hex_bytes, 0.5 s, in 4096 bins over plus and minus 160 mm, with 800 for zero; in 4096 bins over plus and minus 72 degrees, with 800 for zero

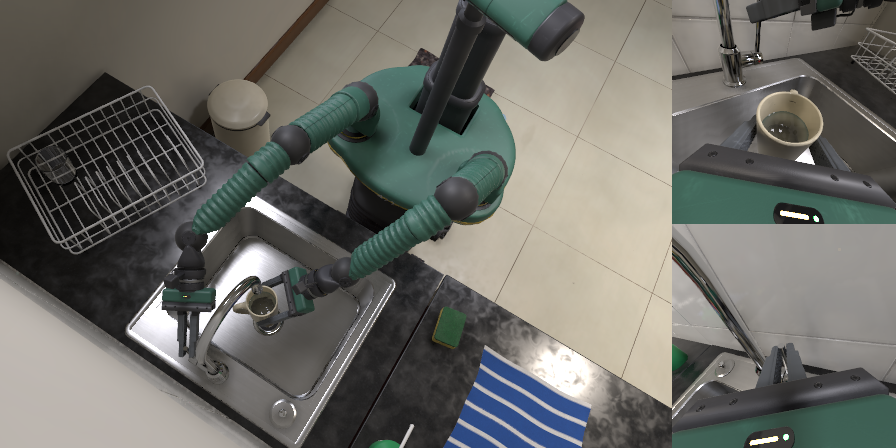R -247 1215 197, -1 44 -90, -100 5 4, 11. L -94 1310 328, -80 57 -19, -23 0 97, 77. Base. Camera 1351, 7 92 40, 100 -8 0

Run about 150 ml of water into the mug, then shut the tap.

80380A8028037FF804C7780080080080080080063D800800800
